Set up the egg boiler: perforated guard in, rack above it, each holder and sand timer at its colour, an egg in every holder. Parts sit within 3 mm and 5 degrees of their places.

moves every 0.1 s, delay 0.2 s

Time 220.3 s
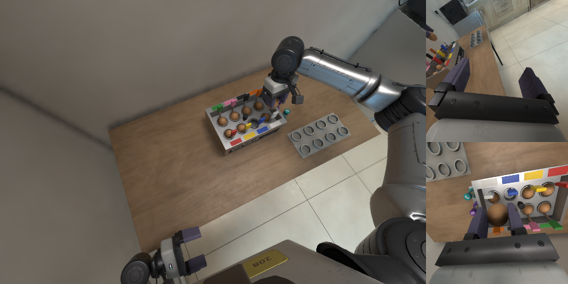C570 R554639337511597478410501457038e616595303 L492651220595518527514554417094e473641129

R494509500
R498504500
hold
hold
R501509499500499500500
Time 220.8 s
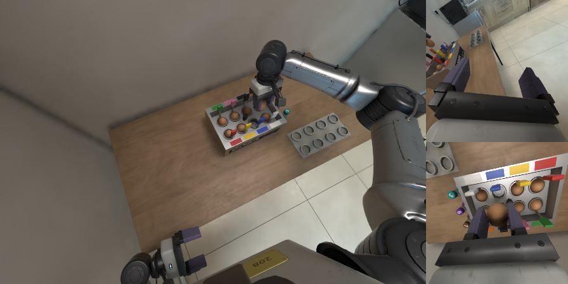C570 R548642337510597478409500458038e613597304 L492651220595518527514554417094e473641129

R501519499
R501532498
R501541498
R502547495
R503546493
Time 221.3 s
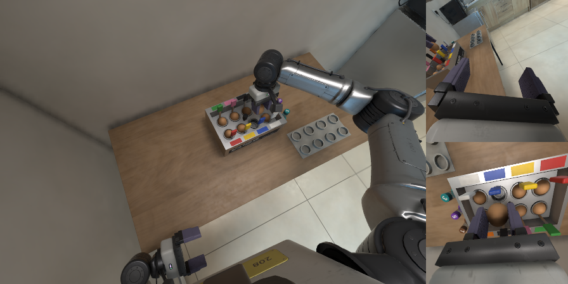C570 R548654336510597478409500458038e612602303 L492651220595518527514554417094e473641129

R503540494
R503531496
R501521498
R500514500
R500510501
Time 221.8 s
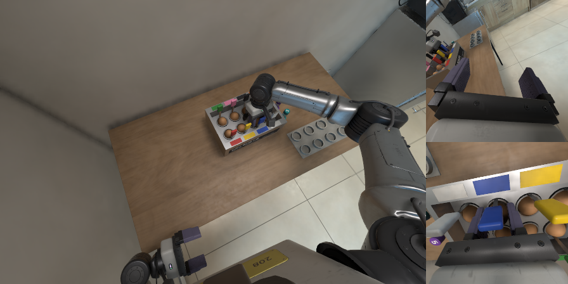C570 R549673334510597478409500458038e611609300 L492651220595518527514554417094e473641129

R500508500
hold
R500501500500500500510
R500500501500500500508
hold
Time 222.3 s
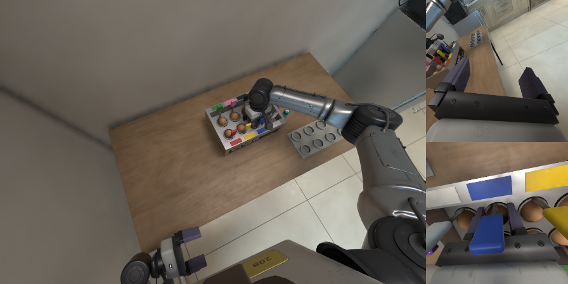C570 R549676334510597478409500458038e610611300 L492651219595518527514554417094e473641129

hold
hold
hold
hold
hold
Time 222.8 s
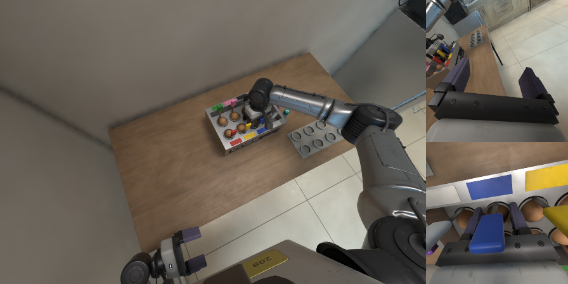C570 R549676334510597478409500458046e610611300 L492651220595518527514554417094e473641129

hold
hold
hold
hold
hold
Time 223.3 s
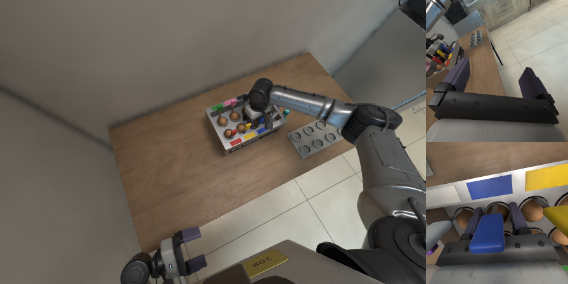C570 R549676334510597478409500458046e610611300 L492651220595518527514554417094e473641129

R500489500
R500476500
R499462501e507482505
R497454501500500500540
R492448501500500500540
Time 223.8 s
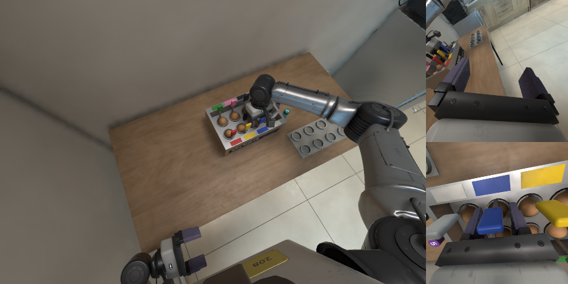C570 R549668334510597478409500458046e612607301 L492651220595518527514554417094e473641129

R485448501500500500540
R479449502499500500540
R475452502499500500540e483479518
R474455502500500500537e482474519
R476459502e483470518
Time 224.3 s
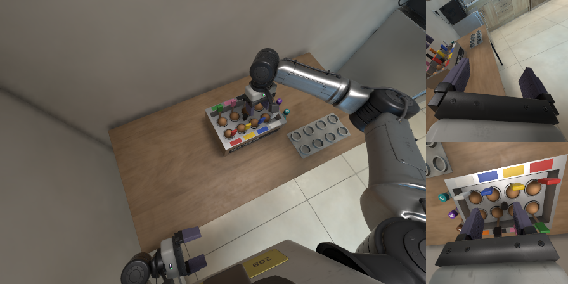C570 R541642335510597478409500458066e609598307 L492651220595518527514554417094e473641129

R480468502e484472515
R486477502e488476511
R492488501e495487505
hold
hold
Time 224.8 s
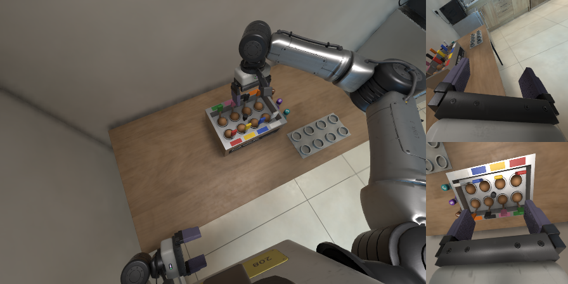C570 R532626336510597479409500458094e602585313 L492651220595518527514554417094e473641129

hold
R500500500
hold
hold
hold
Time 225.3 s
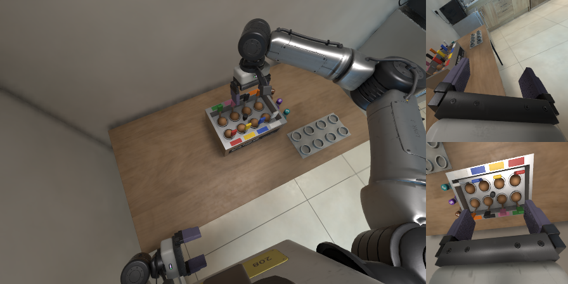C570 R532626336510597478409500458094e602585313 L492651220595518527514554417094e473641129

hold
hold
hold
hold
hold
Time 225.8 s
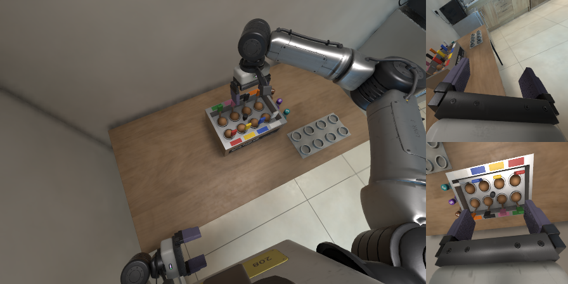C570 R532626336510597478409500458094e602585313 L492651220595518527514554417094e473641129

done
